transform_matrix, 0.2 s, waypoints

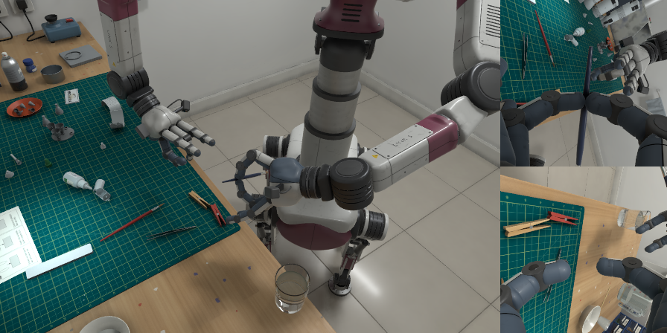R 424 -333 137, 36 66 -66, 28 59 75, 23, tips 0 -21 129, 23 97 134, 0 19 131, -23 97 134. L 517 -192 198, -15 -94 -31, -59 -16 79, 0, tips 0 11 129, 23 -78 145, 0 -6 131, -23 -78 144. Camera 1047 -59 756, -71 -14 -69, -20 98 1
right matrix: -0.890 0.282 0.358 0.424 0.455 0.595 0.663 -0.333 -0.026 0.753 -0.658 0.137; gripper: 0.023; thumb: 0.000 -0.021 0.129; index: 0.023 0.097 0.134; middle: 0.000 0.019 0.131; ring: -0.023 0.097 0.134
left matrix: 0.793 -0.591 -0.151 0.517 -0.301 -0.163 -0.940 -0.192 0.530 0.790 -0.307 0.198; gripper: 0.000; thumb: 0.000 0.011 0.129; index: 0.023 -0.078 0.145; middle: 0.000 -0.006 0.131; ring: -0.023 -0.078 0.144

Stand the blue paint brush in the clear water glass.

right matrix: -0.860 0.442 0.255 0.462 0.511 0.736 0.444 -0.375 0.009 0.512 -0.859 0.116; index: 0.023 0.101 0.130; middle: 0.000 0.019 0.130; ring: -0.023 0.101 0.130
left matrix: 0.624 -0.781 0.014 0.559 -0.267 -0.230 -0.936 -0.170 0.734 0.580 -0.352 0.216; thumb: 0.000 0.005 0.126; middle: 0.000 0.003 0.126; ring: -0.023 -0.079 0.144
